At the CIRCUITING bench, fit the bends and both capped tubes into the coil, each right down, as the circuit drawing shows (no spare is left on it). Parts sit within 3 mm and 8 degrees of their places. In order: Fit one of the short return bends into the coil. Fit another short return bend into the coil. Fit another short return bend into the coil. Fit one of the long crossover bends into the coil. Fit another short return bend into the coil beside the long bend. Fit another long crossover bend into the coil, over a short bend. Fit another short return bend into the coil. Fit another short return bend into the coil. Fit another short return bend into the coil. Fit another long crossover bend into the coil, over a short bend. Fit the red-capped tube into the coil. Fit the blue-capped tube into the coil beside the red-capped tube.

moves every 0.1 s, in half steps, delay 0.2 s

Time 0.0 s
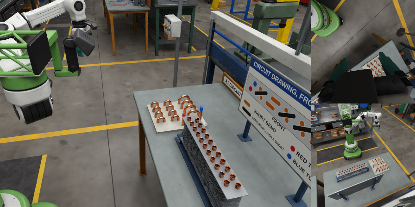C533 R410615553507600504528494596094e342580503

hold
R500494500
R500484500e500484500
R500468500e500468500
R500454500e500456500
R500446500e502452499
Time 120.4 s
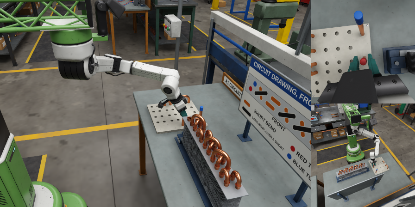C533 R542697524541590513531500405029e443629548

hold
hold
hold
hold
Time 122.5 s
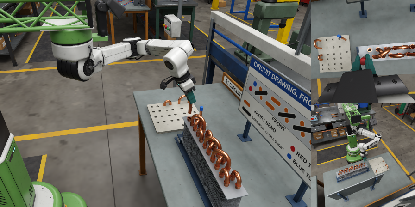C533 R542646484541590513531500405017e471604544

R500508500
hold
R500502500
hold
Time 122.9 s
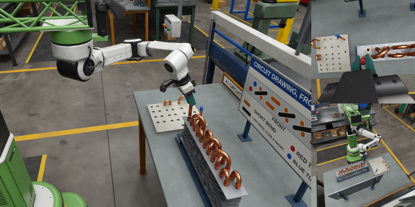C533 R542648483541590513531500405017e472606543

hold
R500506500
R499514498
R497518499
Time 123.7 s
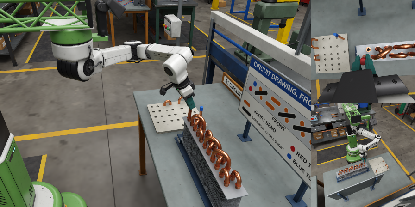C533 R542652483540591513531500405017e472608543

hold
R500506500501500502500
hold
R500506500501500502510
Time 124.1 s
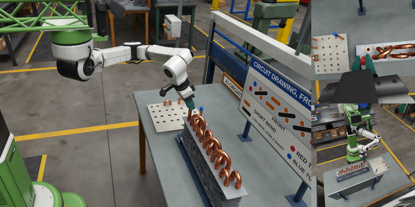C533 R542654483541590513531500405017e471610543

R500506500501500502507
hold
hold
hold
hold
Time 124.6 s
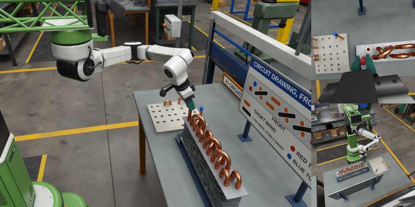C533 R542654483540591513531500405023e472610543

hold
hold
R500494500
R500478500
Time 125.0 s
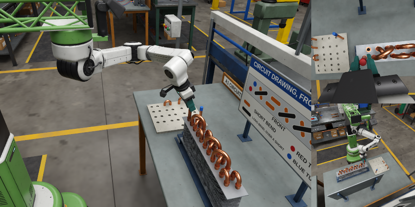C533 R542654483540591513531500405024e472610543

R500462500e502474506
R502452504e502470506
R503452512500500500505e497472508
R514472533e487482510
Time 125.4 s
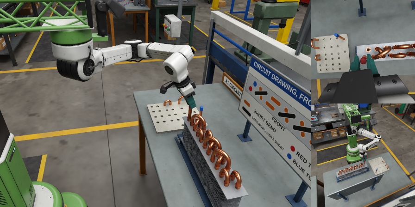C533 R542649483540591513531500405024e472607543

R524498557
R532524576499500498500
R536542585501502497500
R539552588501502497500
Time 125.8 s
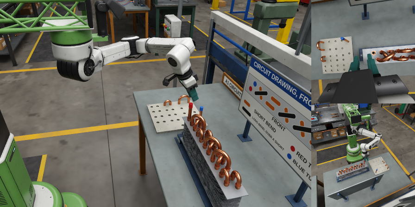C533 R546645492540591513531500405029e470604545

R538558586501502497500e465530510
R537562582500502496500e472528505
R535566578501502497500
R535570572501502497500
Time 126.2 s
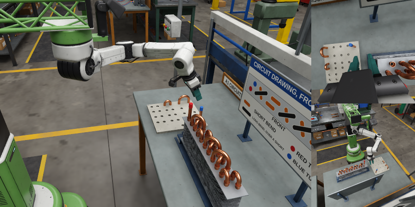C533 R554657510542590513530500404029e462610548

R533570567501502497500
R526562552501502497500
R520552533
R513538516e504514494
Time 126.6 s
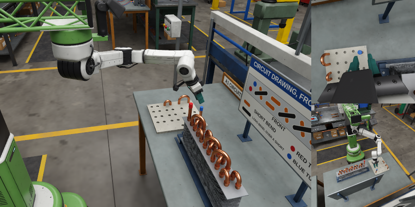C533 R562672525543589513528500404029e459618547

R507524506
R503510501
R502506499
hold
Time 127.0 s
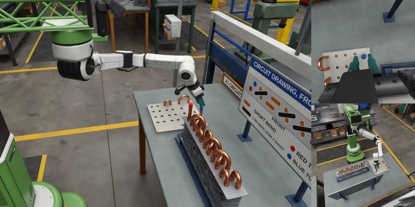C533 R564679529544589513528500404029e459622545

hold
hold
R503512501
R505526502
R507538501
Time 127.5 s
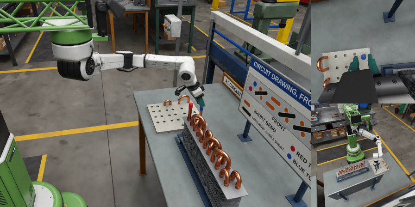C533 R564680529544589513528500404029e459622545

R509538501
R507530501
R505520502501500497500
hold
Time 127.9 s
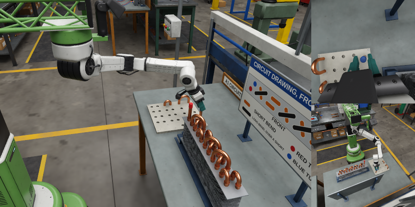C533 R566687529544589513528500404029e461626543

hold
hold
R500498500500500500471
hold
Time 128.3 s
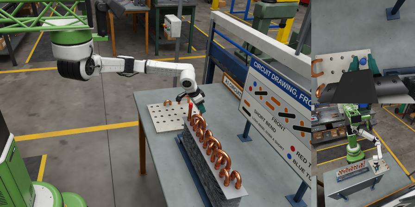C533 R567689529545589513528500404029e461628542

hold
hold
hold
hold
hold
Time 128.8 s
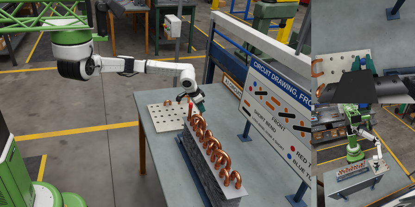C533 R567689529545589513528500404018e461628542

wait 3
R500480500
R498458496e502474510
R495432487e504462514
R492414475e504454516
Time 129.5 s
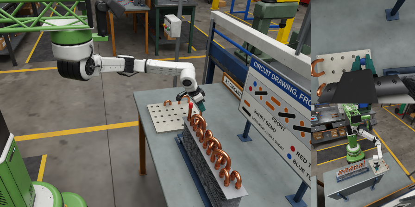C533 R567687529545589513528500404017e461627543

R487406460e505454513
R484410446e510456509
R481416434e515458505
R479420429e519456503
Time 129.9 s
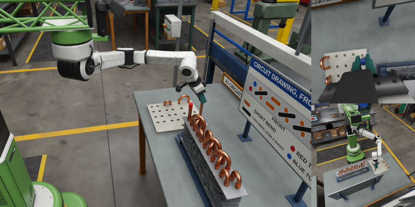C533 R564669523545588513528500404017e461618546

R477424425
R477430421
R476434419
R476436417
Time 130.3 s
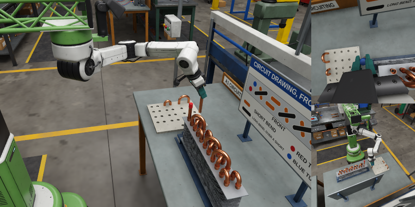C533 R560652508545588513528500404017e465609546

R475444415
R476456417
R479476431
R484496448
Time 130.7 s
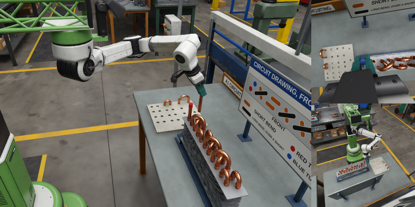C533 R554639490545588513528500404017e473602543

R492510471
R497514488
R498512496
R499508498
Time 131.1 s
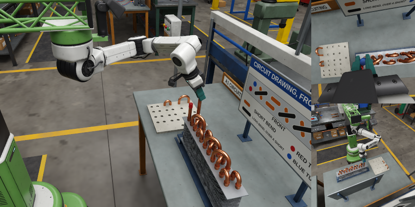C533 R552639480545589513528500404017e479601539

hold
hold
hold
R500506500
R500514500
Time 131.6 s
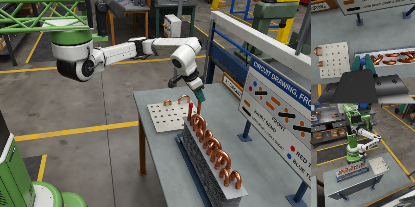C533 R552640480545589513528500404017e479603539

R500518500
R498518501
R498518501
R500518500
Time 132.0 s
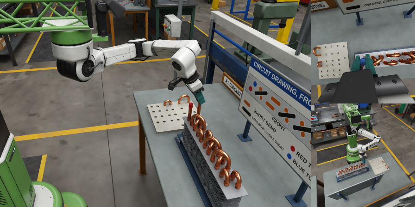C533 R552643480545589513528500404017e479604539

R500512500
hold
hold
R500506500501500502510
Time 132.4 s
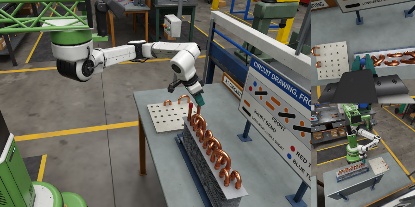C533 R551646480545588513528500404017e478606539

R500506500501500502507
hold
hold
hold
hold
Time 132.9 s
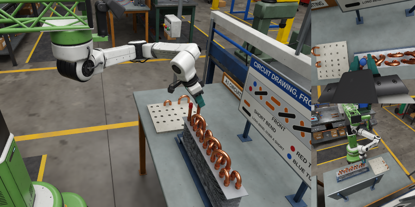C533 R552647480544589513528500404027e478607539

hold
hold
R500480500
R500460500
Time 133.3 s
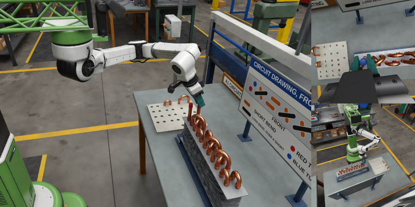C533 R552647480544589513528500404024e478607539

R497442503
R492432512500500500540
R481438532500500500540e478490516
R466454553500500500540e455510528
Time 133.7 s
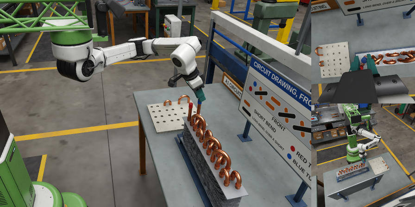C533 R551637481544589513528500404024e479603539

R455476573500500500540e430514540
R449490580500500500540e417512544
R452498577500498500540e415512540
R458500565500500500540
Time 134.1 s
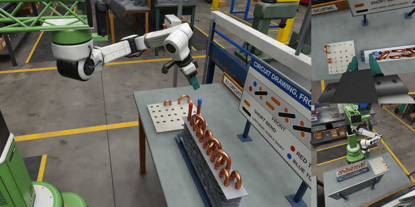C533 R544629493544589513528500404040e470602545

R471500549500500500540
R481498532e461490515
R489498515e476482510
hold
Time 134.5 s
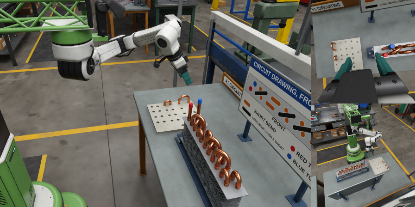C533 R536629506545589513528500404076e454605551

hold
hold
R500500500
hold
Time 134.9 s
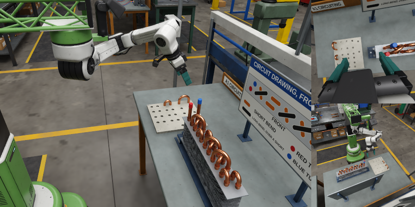C533 R535629507544589513528500404093e451603553

hold
hold
hold
hold
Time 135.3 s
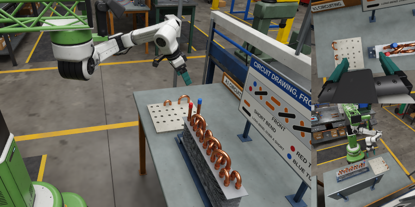C533 R535629507544589513528500404093e451603553

hold
hold
hold
hold
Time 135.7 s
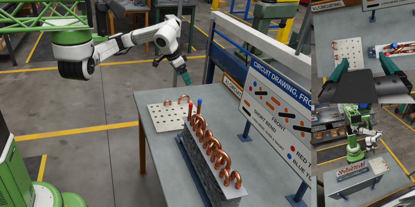C533 R535629507544589513528500404093e451603553

done
